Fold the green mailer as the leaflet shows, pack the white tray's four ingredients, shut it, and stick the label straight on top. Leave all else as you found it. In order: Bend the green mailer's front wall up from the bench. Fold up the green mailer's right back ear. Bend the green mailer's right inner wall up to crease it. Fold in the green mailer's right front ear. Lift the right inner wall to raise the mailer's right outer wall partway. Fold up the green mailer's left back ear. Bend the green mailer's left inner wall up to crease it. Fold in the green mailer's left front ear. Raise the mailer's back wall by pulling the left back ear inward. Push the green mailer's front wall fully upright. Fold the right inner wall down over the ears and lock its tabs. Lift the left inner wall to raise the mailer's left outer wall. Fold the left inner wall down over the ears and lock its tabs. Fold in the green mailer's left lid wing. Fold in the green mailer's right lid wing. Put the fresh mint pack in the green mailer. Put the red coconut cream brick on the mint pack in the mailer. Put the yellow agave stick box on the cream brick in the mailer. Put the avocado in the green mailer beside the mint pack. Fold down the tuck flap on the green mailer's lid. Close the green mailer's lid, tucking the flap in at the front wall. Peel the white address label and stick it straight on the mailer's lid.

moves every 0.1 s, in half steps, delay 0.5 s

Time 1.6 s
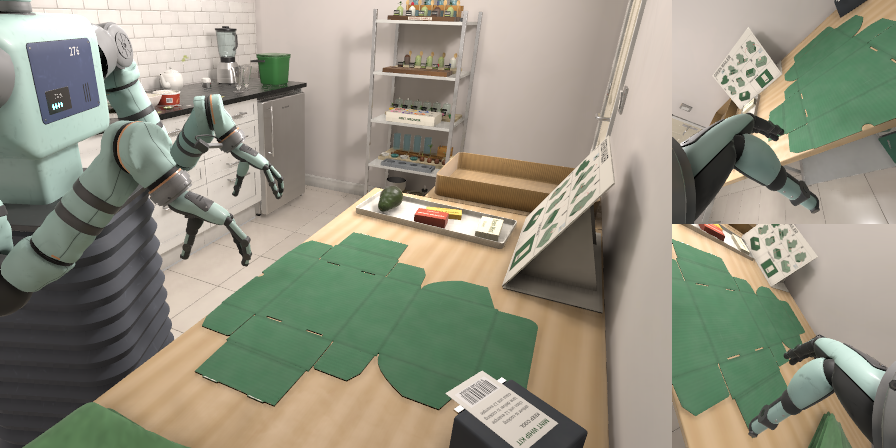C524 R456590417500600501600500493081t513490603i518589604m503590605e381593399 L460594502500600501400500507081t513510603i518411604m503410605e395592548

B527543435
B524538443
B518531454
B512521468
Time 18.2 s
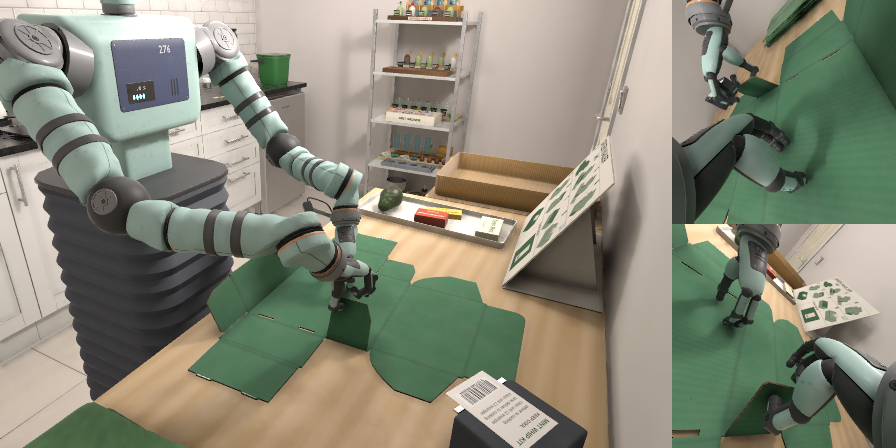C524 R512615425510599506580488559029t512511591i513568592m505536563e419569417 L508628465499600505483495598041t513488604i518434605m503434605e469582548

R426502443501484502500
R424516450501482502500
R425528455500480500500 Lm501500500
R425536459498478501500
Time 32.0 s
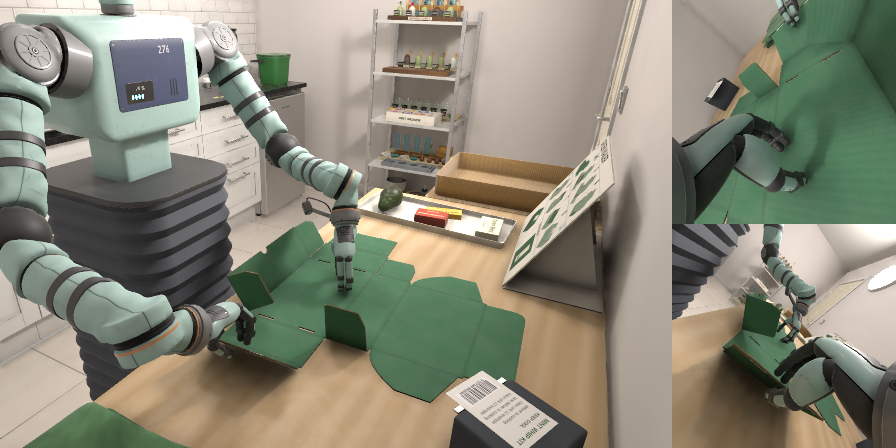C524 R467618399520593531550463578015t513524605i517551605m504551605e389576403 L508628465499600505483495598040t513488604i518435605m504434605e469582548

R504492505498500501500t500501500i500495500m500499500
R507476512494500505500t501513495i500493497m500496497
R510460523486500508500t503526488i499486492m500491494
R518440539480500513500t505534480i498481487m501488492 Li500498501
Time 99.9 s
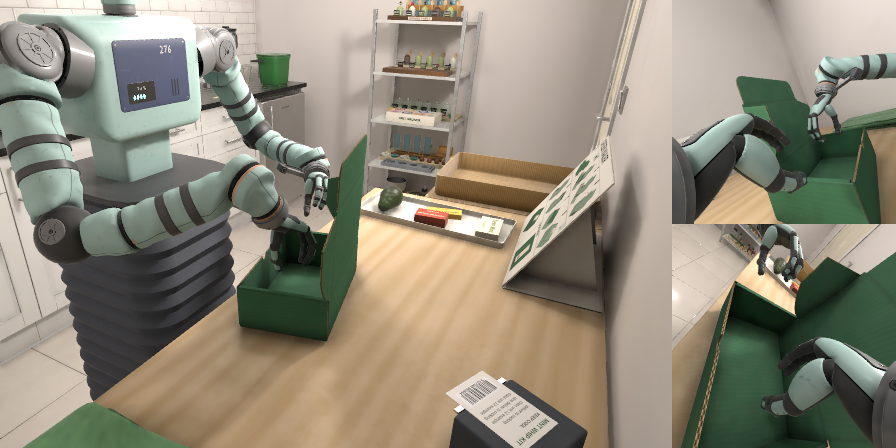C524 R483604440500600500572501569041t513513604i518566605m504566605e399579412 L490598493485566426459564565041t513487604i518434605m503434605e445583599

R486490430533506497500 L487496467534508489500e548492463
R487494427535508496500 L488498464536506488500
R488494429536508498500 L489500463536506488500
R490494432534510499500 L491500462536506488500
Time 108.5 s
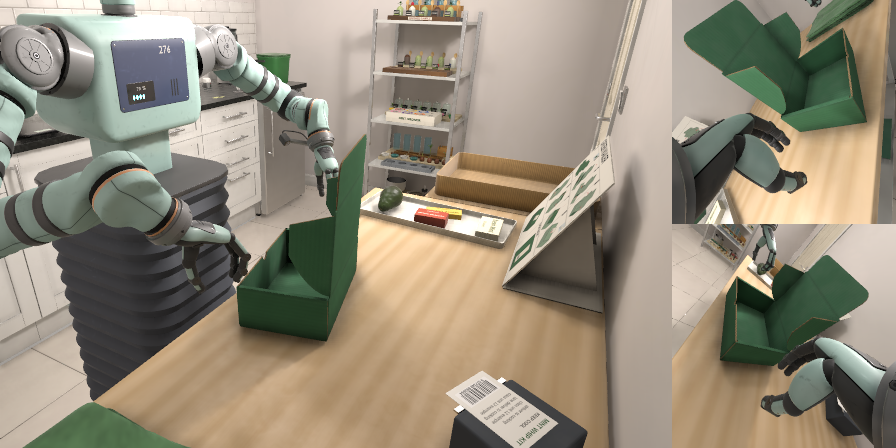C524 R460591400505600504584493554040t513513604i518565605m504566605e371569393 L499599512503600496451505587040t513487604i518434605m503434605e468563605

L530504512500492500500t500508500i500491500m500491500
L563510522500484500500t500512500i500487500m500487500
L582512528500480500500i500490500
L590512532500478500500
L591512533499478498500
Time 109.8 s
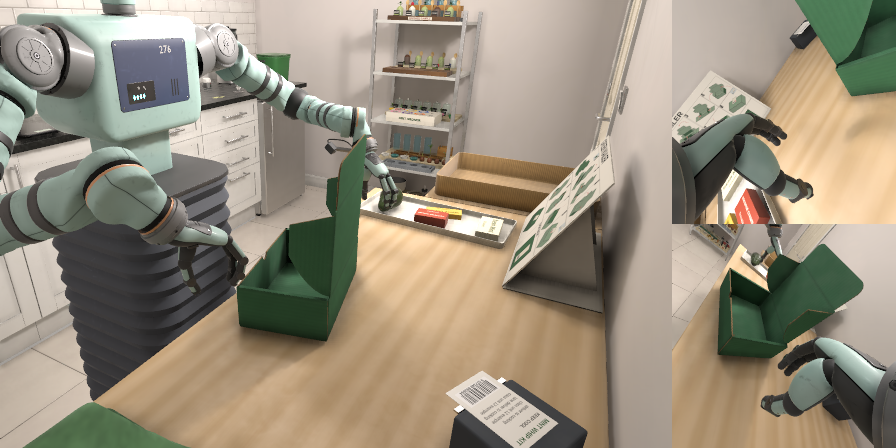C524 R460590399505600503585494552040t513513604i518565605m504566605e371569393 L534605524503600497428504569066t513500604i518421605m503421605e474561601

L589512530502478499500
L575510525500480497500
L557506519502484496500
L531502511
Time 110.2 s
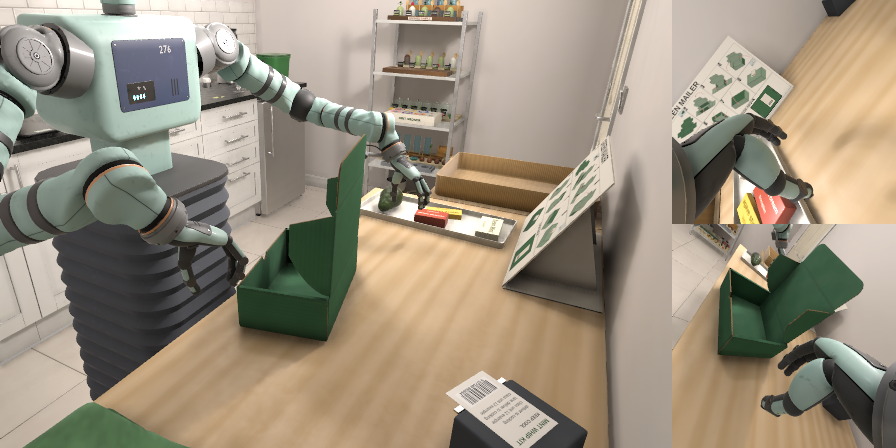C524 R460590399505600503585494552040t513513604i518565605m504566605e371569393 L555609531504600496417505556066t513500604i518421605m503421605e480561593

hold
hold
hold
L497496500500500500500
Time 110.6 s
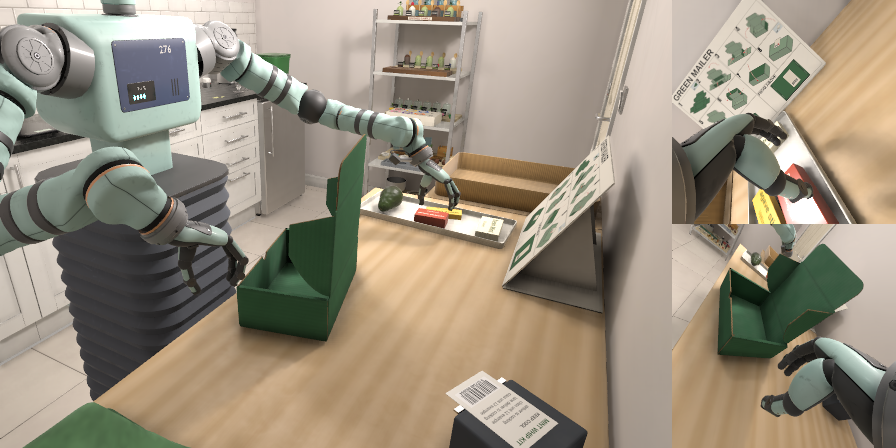C524 R460590399505600503585494552040t513513604i518565605m504566605e371569393 L573612537504600497410505543066t513500604i518421605m503421605e486559582

hold
R498492501e495476486 L500490500
R498478501e485430464 L500476500e497488490
R497462500e481396456 L498460501e495478486
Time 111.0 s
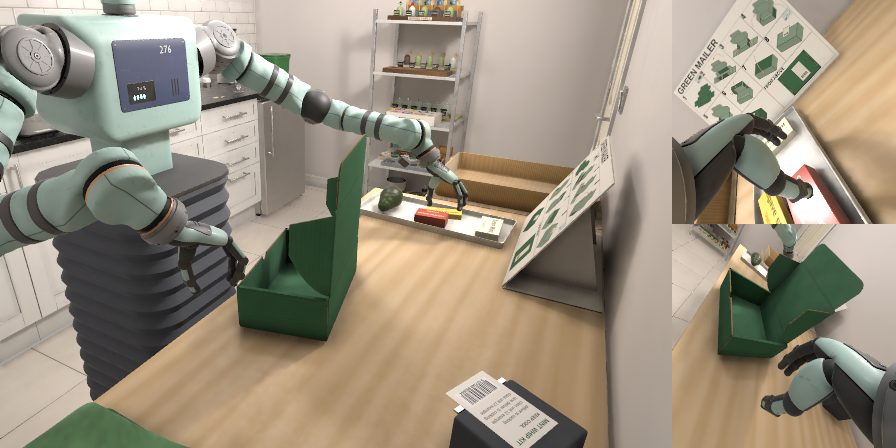C524 R460590399505600503585494552040t513513604i518565605m504566605e371569393 L575612538505600498409505541066t513500604i518421605m503421605e487559581

R494456499e488394464 L496456501e493468488
R497458500e493404475 L496460501e495466486
R498472501e498426481 L497474502e496476485
R498490501e500456487 Le497492490
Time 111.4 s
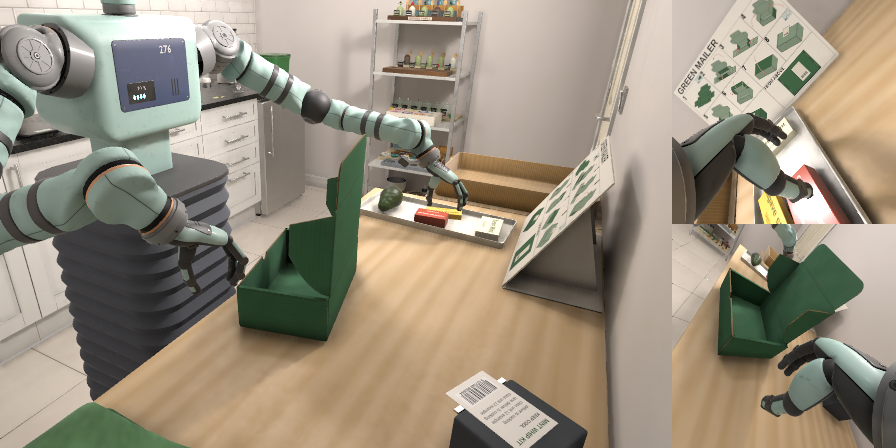C524 R460589399505600503585494553040t513513604i518565605m504566605e369562389 L576611538505600498409505541066t513500604i518421605m503421605e487557580

Re501484494
hold
hold
hold
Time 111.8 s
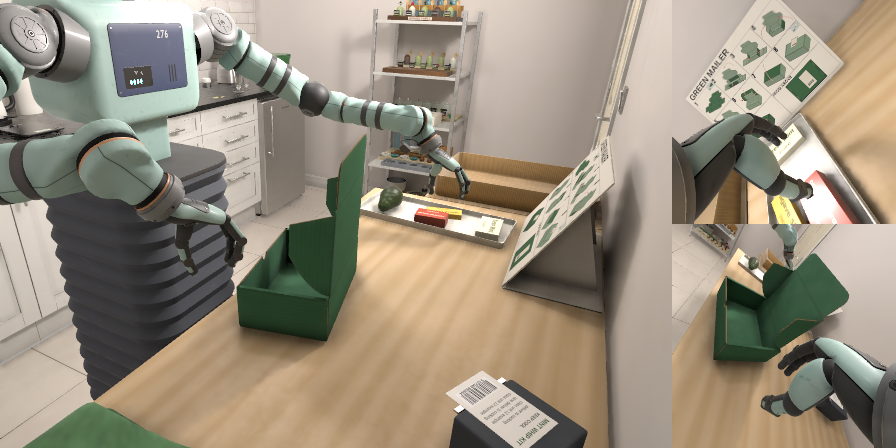C524 R460581399505600503585494552040t513513604i518565605m504566605e367541383 L575602538505600498409505541066t513500604i518421605m503421605e486551578

hold
L495496504 B500501499
L495496506500498500500 B500502497
L496496508 B499503495
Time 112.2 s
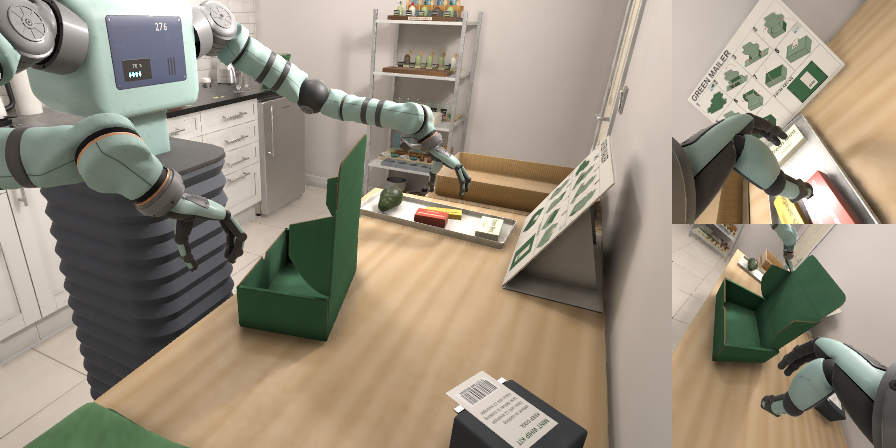C524 R460581399505600503585494552040t513513604i518565605m504566605e367539382 L576602538505600498409505541066t513500604i518421605m503421605e485551577

L496496511500498500500 B499504493
L491496515499496498500 B499505492
L491496517499494498500 B498505490
L490498520500494500500 B498506488
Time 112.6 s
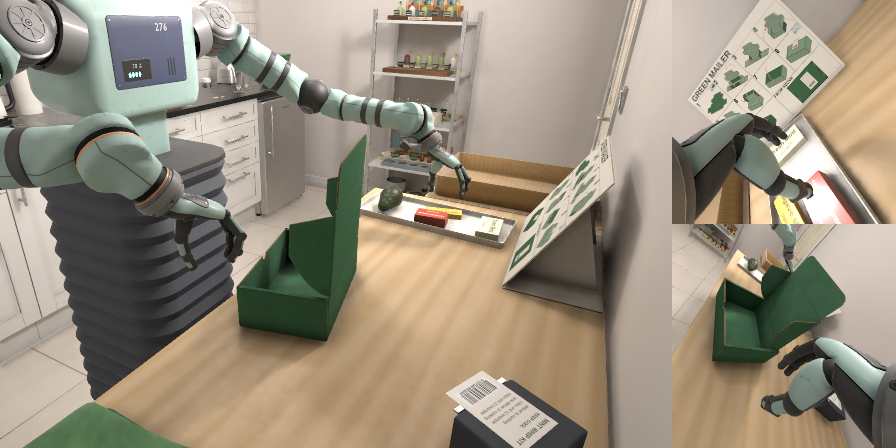C524 R460581399505600503585494552040t513513604i518565605m504566605e366539383 L575602538505600498409505541066t513500604i518421605m503421605e486551578

L487496520500494500500 B498508487
L487496523500494500500 B498509486
L488498527500494500500 B498509484
L486498528500494500500 B498510482
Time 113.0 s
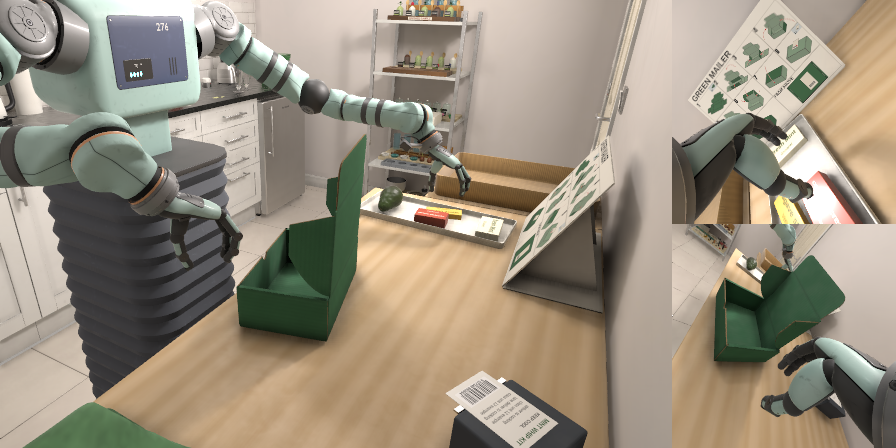C524 R458581399505600503586494550040t513513604i518565605m504566605e363539385 L575602538505600498409505541066t513500604i518421605m503421605e486552581

L486496528500492500500 B497511481
L483498531498492501500 B497512481
L482498532500492500500 B497512480
L483496533500490500500 B497512479
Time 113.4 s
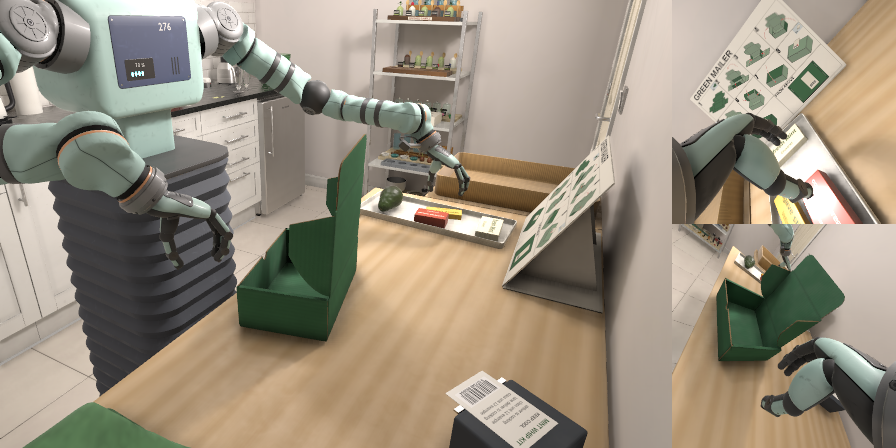C524 R454581400505600503588494547040t513513604i518565605m504566605e359539390 L575602538505600498409505540066t513500604i518421605m503421605e488553585

L483496533500490500500 B497513478
L481498535500490500500 B497513477
L481500535500490500500 B497514476
L481498535500490500500 B497514476
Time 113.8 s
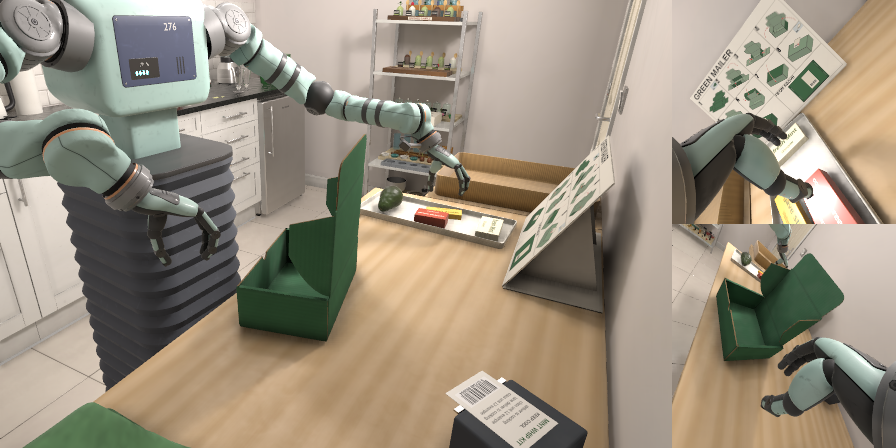C524 R449581402505600502591494541040t513513604i518565605m504566605e353539398 L575602539505600498409505540066t513500604i518421605m503421605e490554590

L481496537500490500500 B497514476
L481496537501490502500 B497514476
L481496535501490502500 B496514476
L481498535500490500500 B496514477
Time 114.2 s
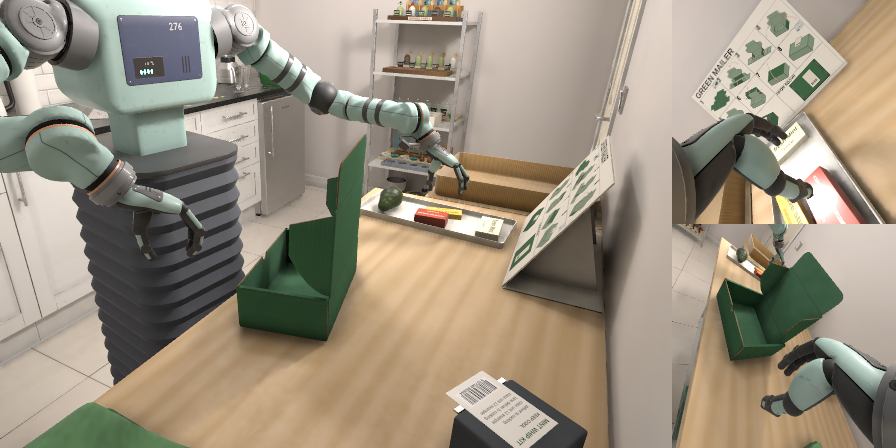C524 R443580404505600502593494535040t513513604i518565605m504566605e347539407 L575602540505600498408506539066t513500604i518421605m503421605e494555596

L480498536500490500500 B497513477
L481496535500492500500 B497513477
L482498532500492500500 B497513478
L483498531500490500500 B497513479
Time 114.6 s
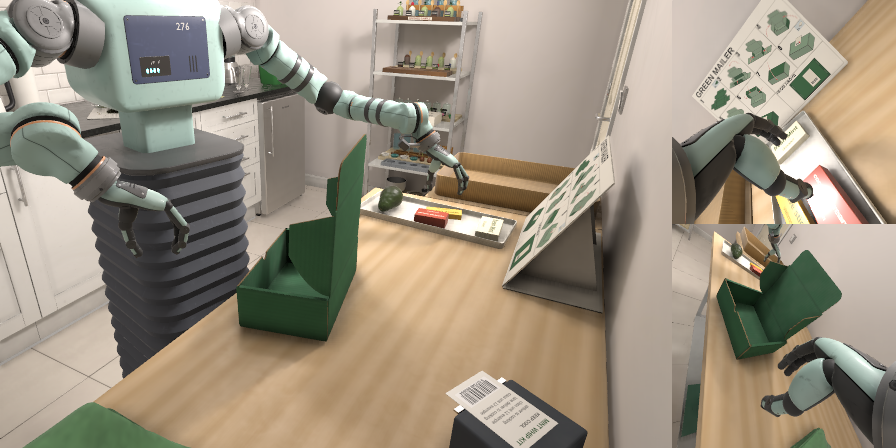C524 R436580407506600502596494528040t513513604i518565605m504566605e341539417 L575602540505600498408505539066t513500604i518421605m503421605e498556601

L483498531500490500500 B497512479
L485496529500492500500 B497511480
L484496528500494500500 B498511481
L485498527500494500500 B498510483
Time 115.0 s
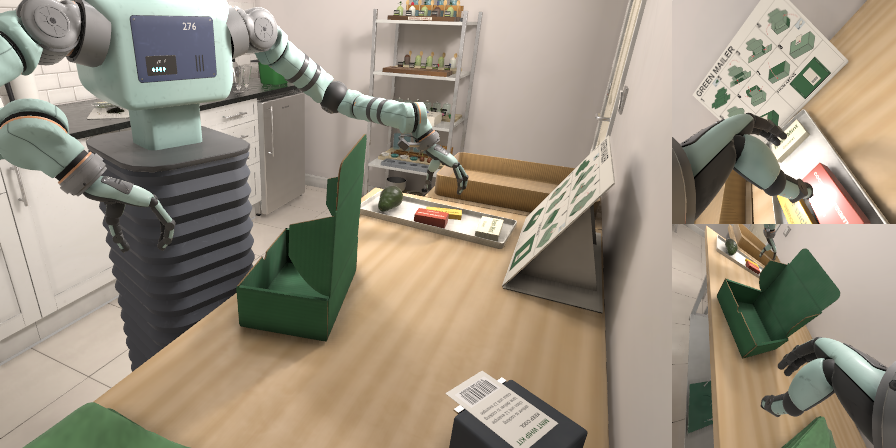C524 R430580410506600501598494521040t513513604i518565605m504566605e336539426 L575602541505600498408505539066t513500604i518421605m503421605e502556606

L488498524500492500500 B498509484
L489496521500494500500 B498509485
L486496518500494500500 B498508487
L491496517 B498506489
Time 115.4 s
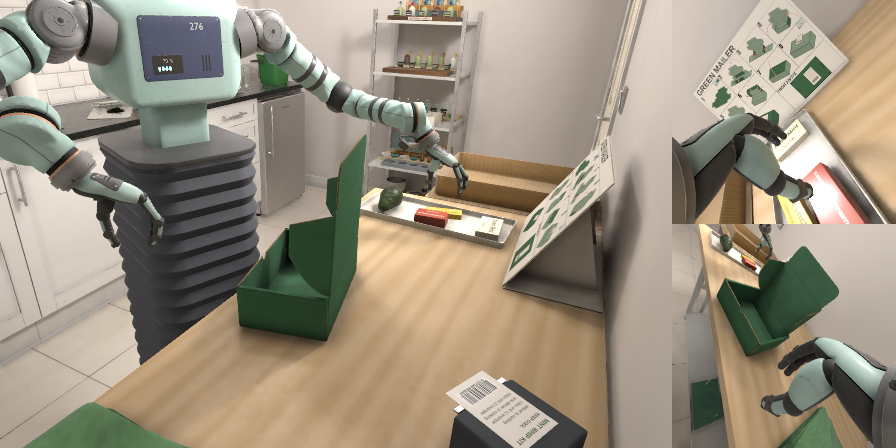C524 R425580413506600501599494515040t513513604i518565605m504566605e333539435 L575602541505600498408505539066t513500604i518421605m503421605e505556610

L491496515500496500500 B498505490
L491496512500496500500 B499505492
L493496510 B499504494
L495496506500498500500 B499503495
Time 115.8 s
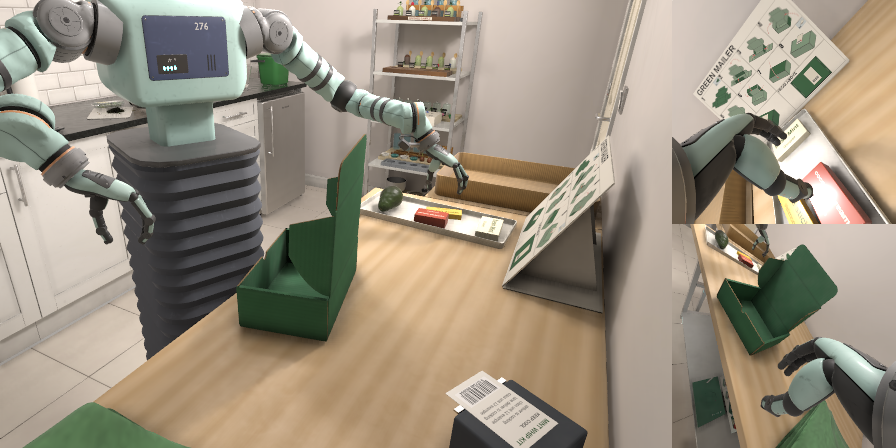C524 R422581415506600501599494510040t513513604i518565605m504566605e330539442 L575602541505600498408506539066t513500604i518421605m503421605e508556612

L496496505
hold
hold
hold
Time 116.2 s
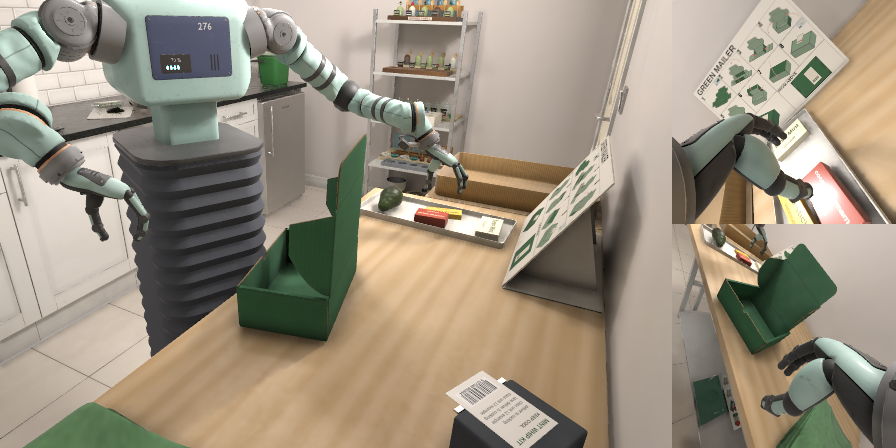C524 R420580417506600500600494507040t513513604i518565605m504566605e329539445 L575602542505600498408505539066t513500604i518421605m503421605e510556614

L533496497t500501500
L569498495500502500500
L586500494
L594500494500502500500
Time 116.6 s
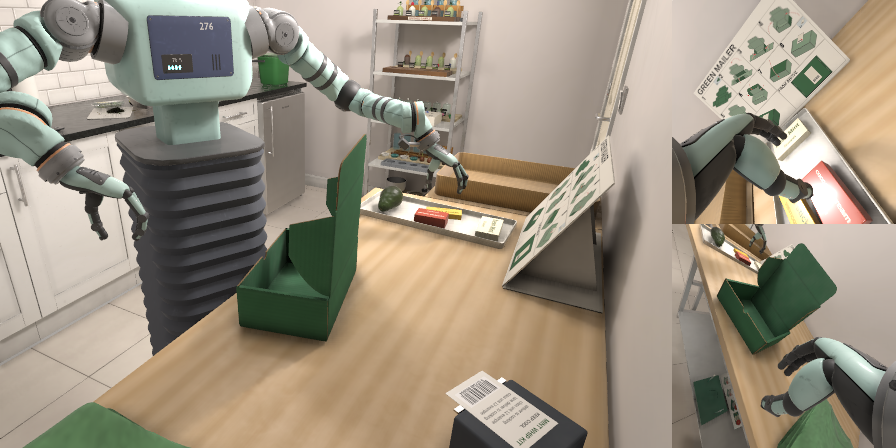C524 R419580418506600500600494507040t513513604i518565605m504566605e329539446 L575602542505600498408505539066t513500604i518421605m503421605e510556614

L594504494
L586516494499502498500
L559542495
L532564498
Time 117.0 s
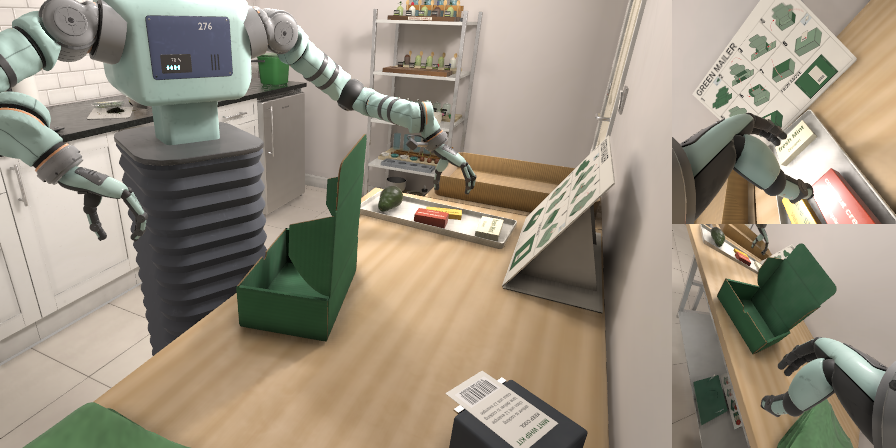C524 R419580417506600500600494507040t513513604i518565605m504566605e329539446 L584602541505600498408505539067t513501604i518421605m503421605e516554608

L513562500
L503548500
L498526501
hold
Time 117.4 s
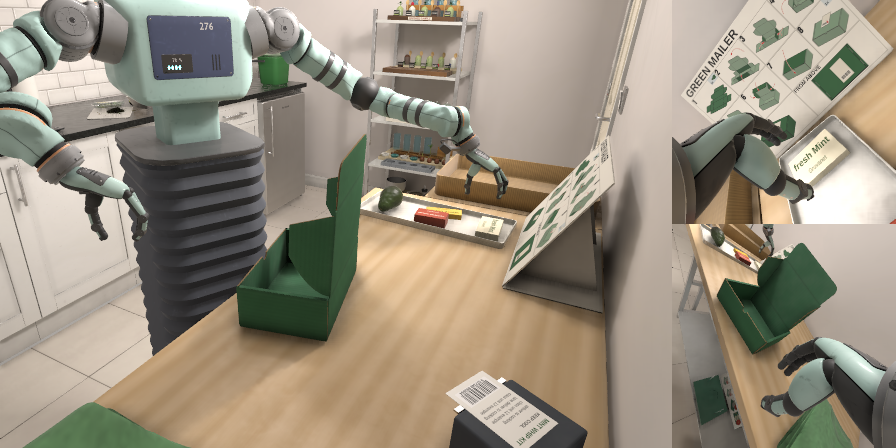C524 R419580417506600500600494507040t513513604i518565605m504566605e329539446 L604606539504600498409505541067t513501604i518421605m503421605e523552593

hold
hold
hold
hold
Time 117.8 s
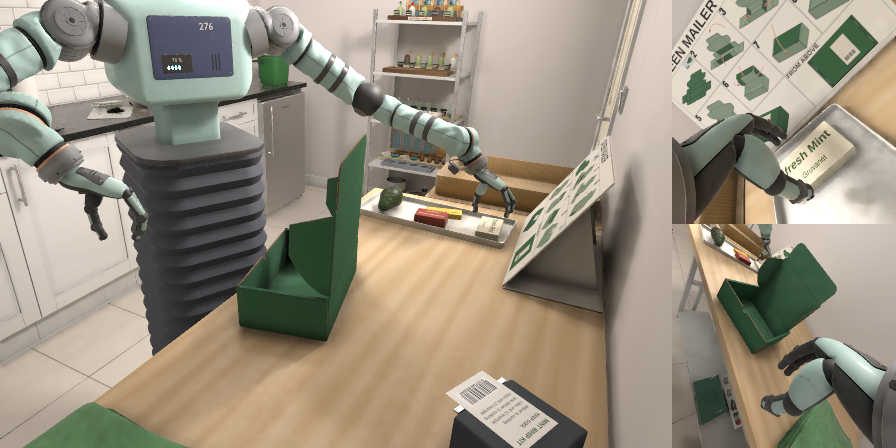C524 R419580417506600500600494507040t513513604i518565605m504566605e329539446 L607619539504600498409505541067t513501604i518421605m503421605e523554585

L497496500
hold
L497498500
hold
L498496501
L498498501
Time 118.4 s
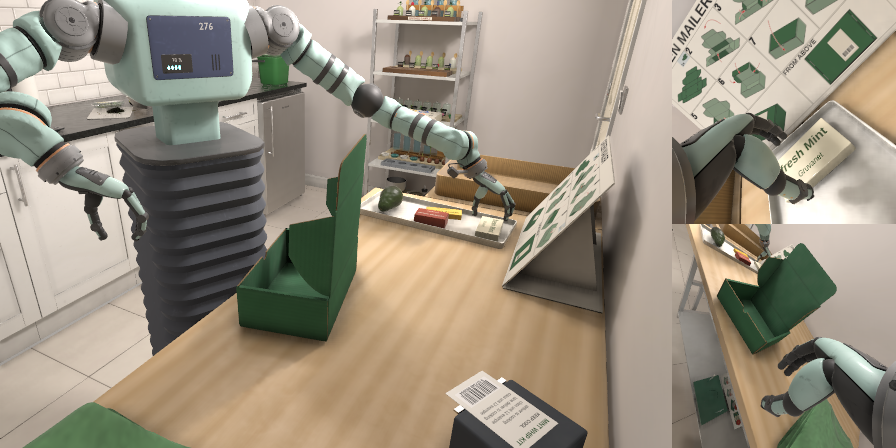C524 R419580417506600500600494507040t513513604i518565605m504566605e329539446 L607619539505600498409505541067t513501604i518421605m503421605e523554585

L500512500
L499526498
L499532498
L500530500
L497516500
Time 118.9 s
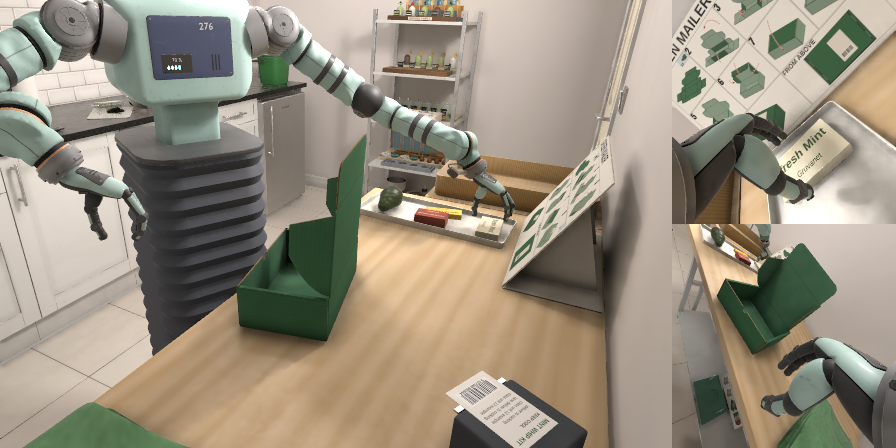C524 R419580417506600500600494507040t513513604i518565605m504566605e329539446 L607619539505600498409505541067t513501604i518421605m503421605e523554585

hold
hold
hold
Lt500494500i500505500m500505500
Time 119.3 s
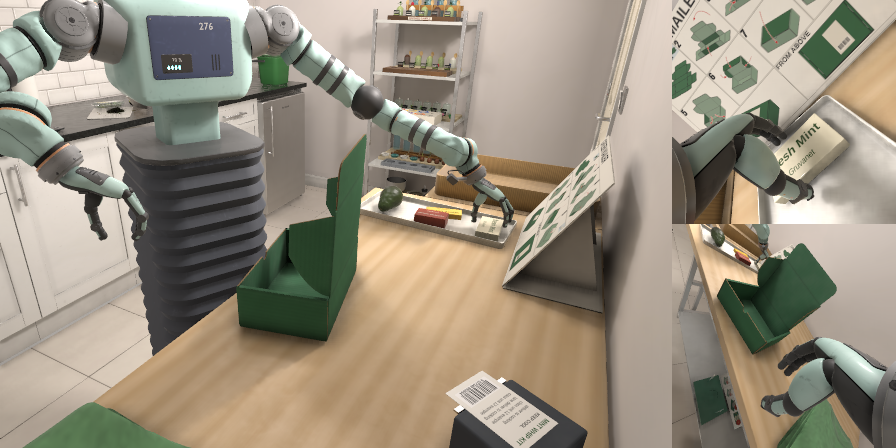C524 R419580417506600500600494507040t513513604i518565605m504566605e329539446 L607625538505600497409505541067t513501604i518421605m503421605e523555579

hold
L500496500t500494500i500505500m500505500
Lt500494500i500505500m500505500
Lt500494500i500505500m500505500
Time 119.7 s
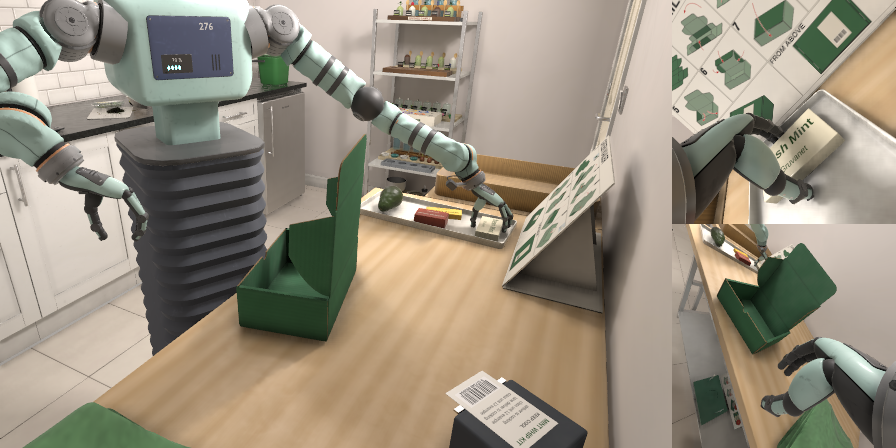C524 R419580417506600500600494507040t513513604i518565605m504566605e329539446 L607627538505600498409505541067t513501604i518421605m503421605e523555578

Lt500498500i500501500m501500500
Lt500493500i500503500m500501500
Lt500488500i500506500m500502500
Lt501486500i500508500m500504500
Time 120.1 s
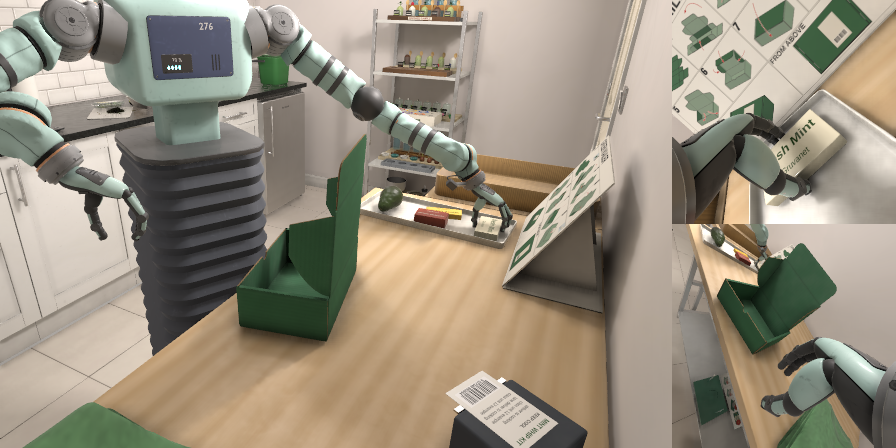C524 R419580417506600500600494507040t513513604i518565605m504566605e329539446 L607627538505600498409505541057t513495604i518426605m503426605e523555578

hold
Lt501487499i499509500m500506499
L498498501
hold
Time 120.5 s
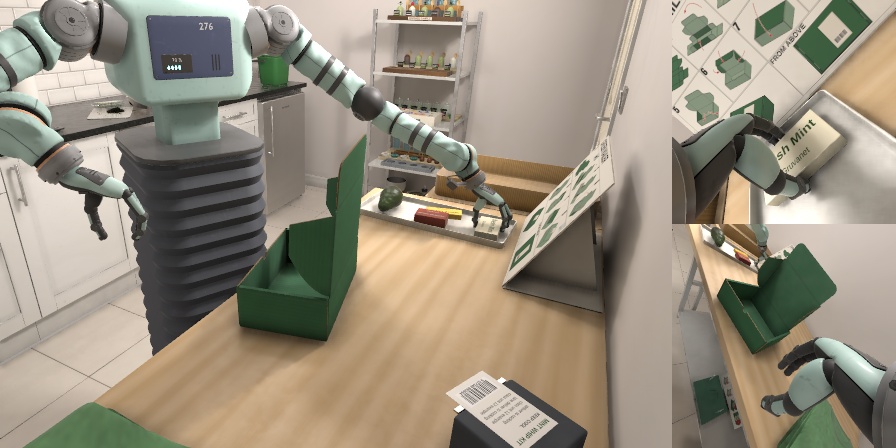C524 R419580417506600500600494507040t513513604i518565605m504566605e329539446 L607627538505600498409505541053t513493604i518427605m503427605e523555578

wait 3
L497492502
L497486502
L498472501
L498456501
L497460502
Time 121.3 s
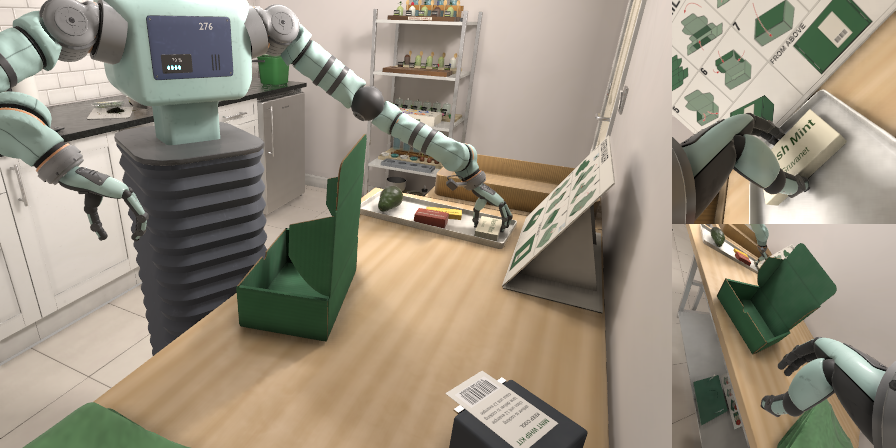C524 R419580417506600500600494507040t513513604i518565605m504566605e329539446 L607627538505600498409505541053t513493604i517428605m503427605e523555578

L498478501
hold
hold
hold
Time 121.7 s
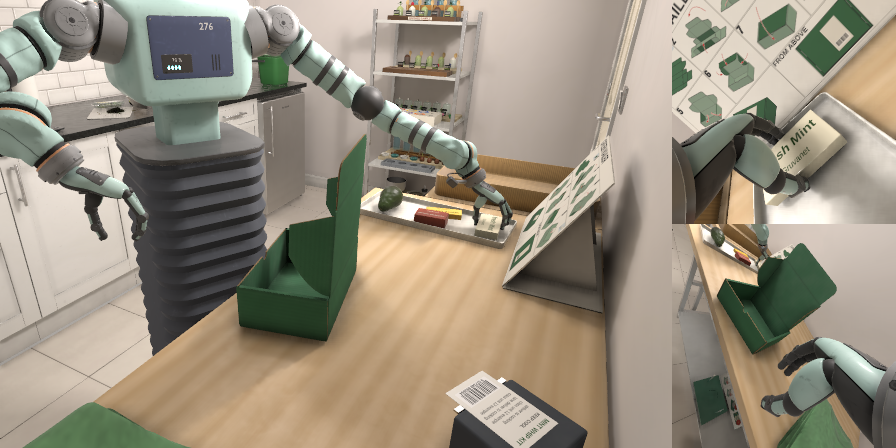C524 R419580417506600500600494507040t513513604i518565605m504566605e329539446 L607623538505600498409505541053t513493604i517428605m503428605e523555583

L496452501
L489410499
L460418493
L427444483501498502500
